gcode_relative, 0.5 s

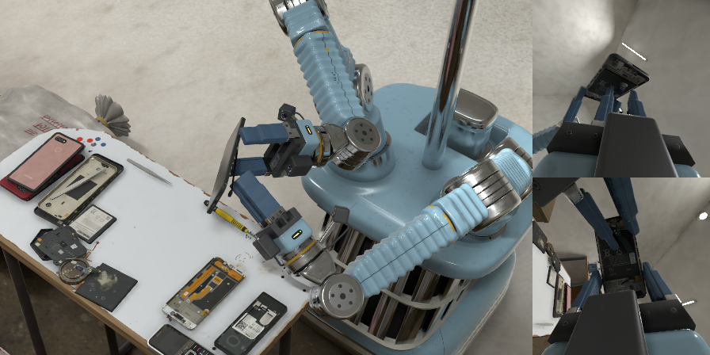R 586 -69 201, 85 -43 30, -15 33 93, 74. L 636 -19 203, -4 -84 54, 26 51 82, 28. Camera 1353 566 1192, -55 -42 -73, -62 79 1

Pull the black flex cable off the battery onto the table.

T1 G91 G1 X0.0 Y0.0 Z0.0 A0.0 B0.0 C0.0 S64.5
T2 G91 G1 X-0.2 Y-5.5 Z3.4 A-0.2 B0.2 C0.5 S27.6
